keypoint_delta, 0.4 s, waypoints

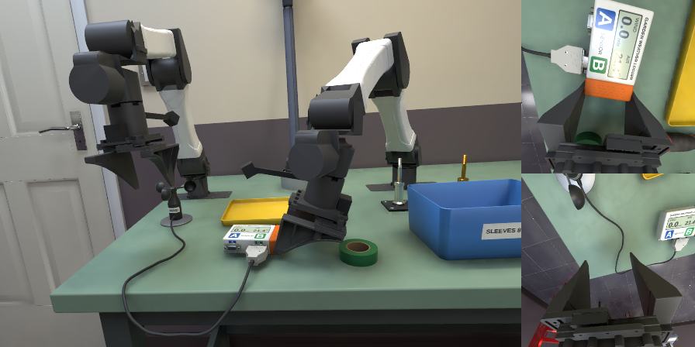R -213 133 571, 5 100 -4, 99 -5 -15, 70. L 21 245 522, -30 95 7, 24 1 97, 66. Camera 264, -2 22 97, 100 7 0

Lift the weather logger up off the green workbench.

R531482505532506505513488476 L509463511504509475480489495
